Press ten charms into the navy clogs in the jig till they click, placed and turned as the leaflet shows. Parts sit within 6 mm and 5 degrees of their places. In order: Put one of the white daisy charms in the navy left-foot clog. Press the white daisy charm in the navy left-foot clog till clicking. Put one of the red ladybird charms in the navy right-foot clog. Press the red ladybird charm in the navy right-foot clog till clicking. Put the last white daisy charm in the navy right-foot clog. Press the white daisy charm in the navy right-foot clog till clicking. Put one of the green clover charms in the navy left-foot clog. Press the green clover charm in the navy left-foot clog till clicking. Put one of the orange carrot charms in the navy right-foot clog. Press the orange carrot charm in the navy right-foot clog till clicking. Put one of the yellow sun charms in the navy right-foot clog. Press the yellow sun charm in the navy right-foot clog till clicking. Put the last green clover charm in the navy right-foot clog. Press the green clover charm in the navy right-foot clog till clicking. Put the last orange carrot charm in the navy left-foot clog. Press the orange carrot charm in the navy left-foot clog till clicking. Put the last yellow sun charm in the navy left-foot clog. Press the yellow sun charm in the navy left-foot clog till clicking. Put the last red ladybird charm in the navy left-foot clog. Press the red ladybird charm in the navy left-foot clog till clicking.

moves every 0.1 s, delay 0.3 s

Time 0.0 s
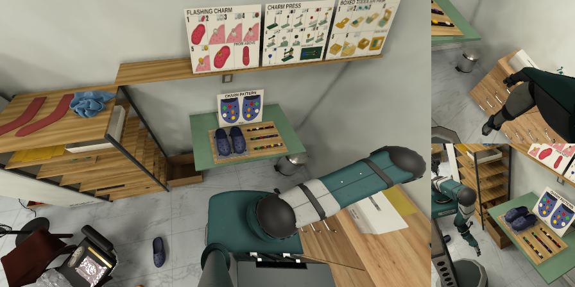C558 R607718287500600500594500534096t515488623i521606624m504606625e621588287 E501558

hold
E508499
E530497
E561493
E595489
E623486
E642484
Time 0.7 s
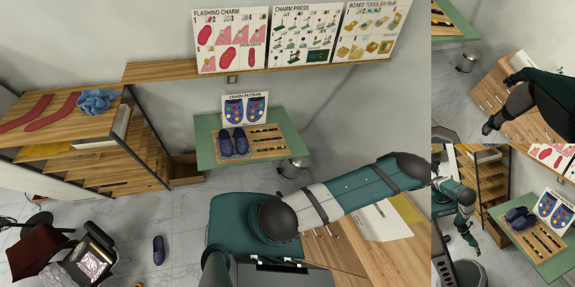C558 R611718280500600500596500528096t515488623i521606624m504606625e624588280 E505557

E649483
E645483
E629485
E602488
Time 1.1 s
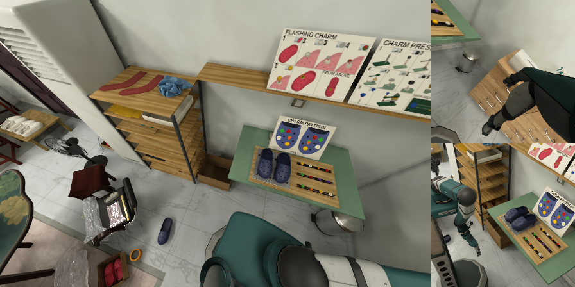C554 R621720218500600500597500477096t515488623i521606624m504606625e633589211 E535554

E567493
hold
hold
hold
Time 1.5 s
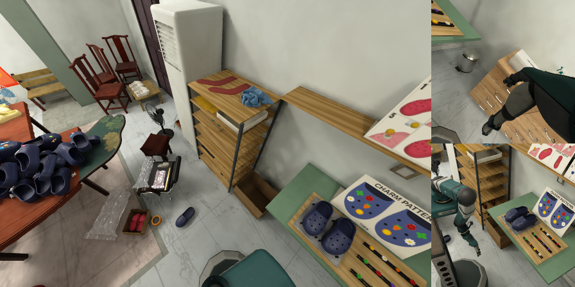C551 R598721157500600500572500431096t515488623i521606624m504606625e605590145 E565550

hold
hold
hold
hold
Rm500498500
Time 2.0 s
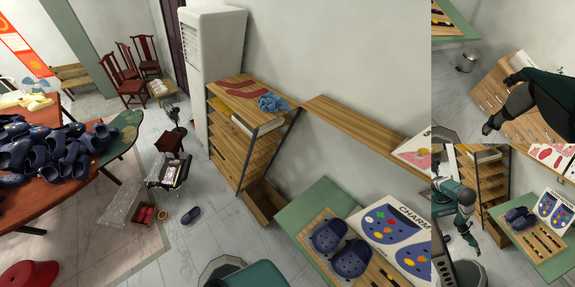C550 R592721149500600500566500425096t515488623i521606624m504606625e598591137 E570550

Ri498500500m500481499
Ri496500500m500456485
Ri495500500m501446462
Rm502460457
Ri498500500m502484470
Rm501496488
Rm500499494
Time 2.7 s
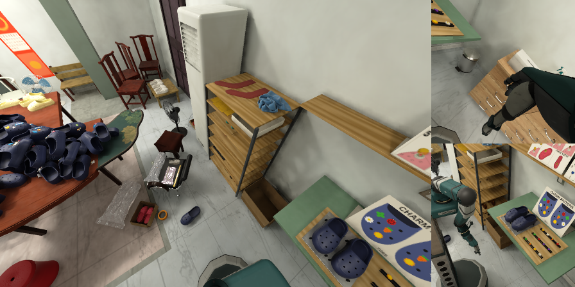C550 R592721149500600500566500425080t515488623i517606624m505560608e598591137 E570550

Rt500501500i500499500m500500495
R505500502500497500500t500512501i500489501
R513499504499494500500t500513501i500487501
R523497508498489501500t500514501i500486501
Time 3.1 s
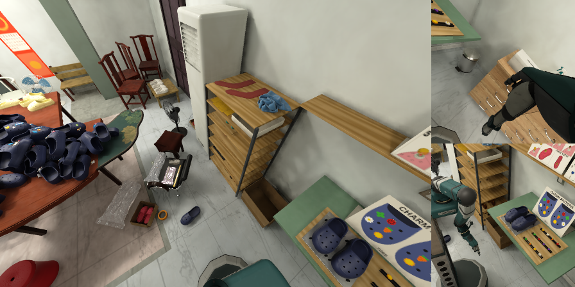C550 R592721149500600500566500425072t515488623i516605624m506544578e598591137 E570550

R533496513498484501500t500513500i500486500
R538496518498482501500t500513500i500487500
R540495521497481501500t500513500i500488500
R539494524497481500500t500511500i500490500
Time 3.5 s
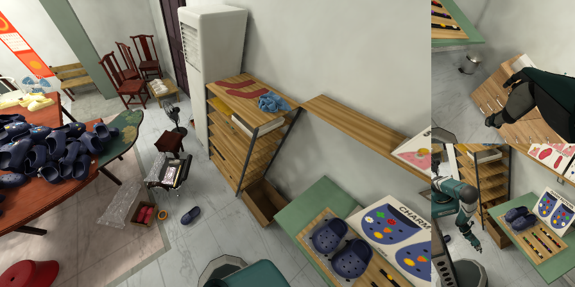C550 R597721151500600499573499432052t515501624i516591625m506544574e602589141 E570550

R538493528498481500500t500508500i500495500
R537492532498481500500t500502500i500497500
R536491535498481500500t500502500
R534491538498481500500i500496500
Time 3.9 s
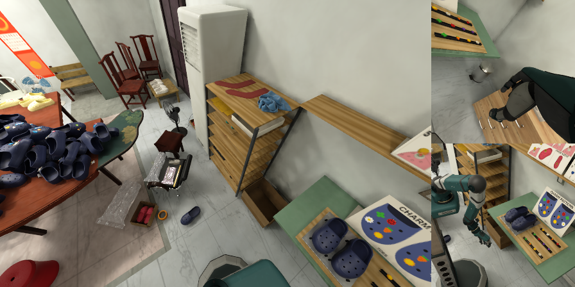C550 R613719158499600494589498454028t515517625i516575625m506544574e611583156 E570550

R532491541498481500500t500507499i500491499m500500498
R531490543498481499500t500503499i500497499m500499500
R528489546498481499500t500499500i499503500m500500501
R525488549498481499500
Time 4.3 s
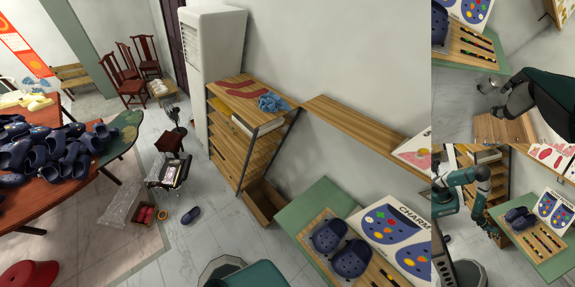C550 R628715172500600490598498481022t515521625i516572625m506544574e616576174 E570550

R523488551498482499500
R519488553498482499500
R516487554498482499500
R512486555498482499500
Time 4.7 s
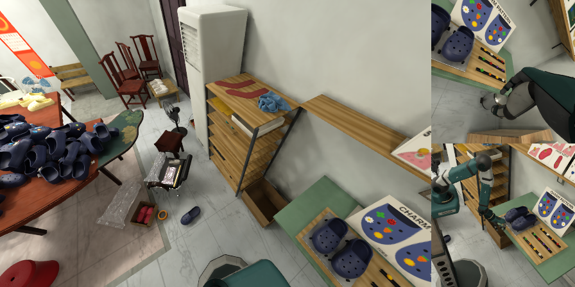C550 R640711191504599486600497508020t515522624i515571625m506544574e616571191 E570550

R508486555498483499500
R505486556498483499500
R502486556498483499500
R499485556499484498500
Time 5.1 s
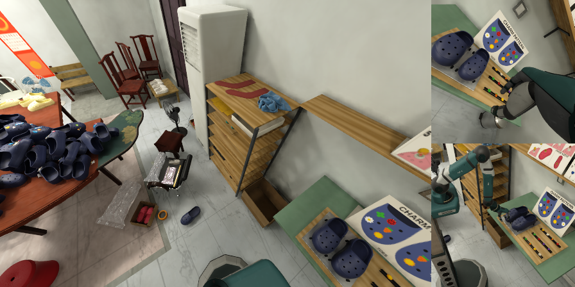C550 R648705212509598484594497535021t515522624i515572625m506544574e612566206 E570550

R496485555499484498500
R492485554499484498500
R489485554499485499500
R487484554499485499500
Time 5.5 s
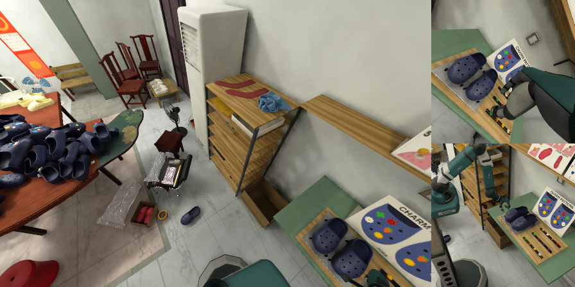C550 R649699235515597484582496557021t515522624i515572625m506544574e606561219 E570550

R484484553499484498500
R481483552499485498500
R478483550499485498500
R475483549499485498500
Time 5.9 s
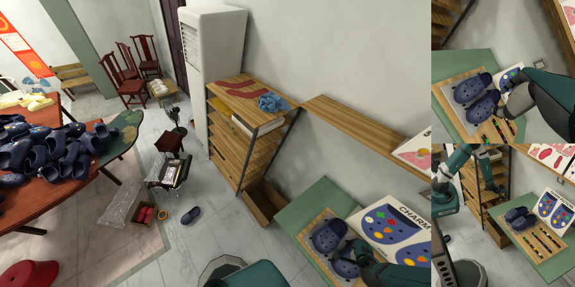C550 R646692257521597486567496574021t515522624i515572625m506544574e597557229 E570550

R473484548499485498500
R471483547499486498500
R469483545499486499500
R466483543499486498500
